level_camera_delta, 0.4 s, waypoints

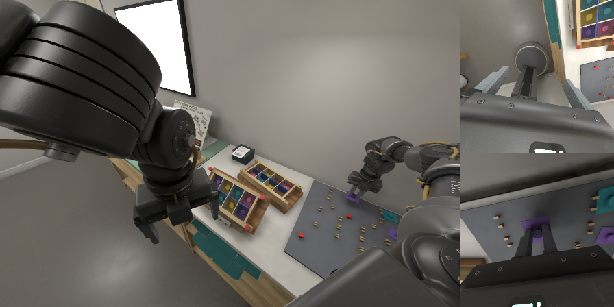R 609 618 480, 0 100 0, 82 0 -57, 20. L -90 305 164, 0 100 0, 91 0 40, 110. Base. Camera 1544, 0 60 80, 100 0 0

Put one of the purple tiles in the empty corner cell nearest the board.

R377467508499446501480 L500500501 B500500500
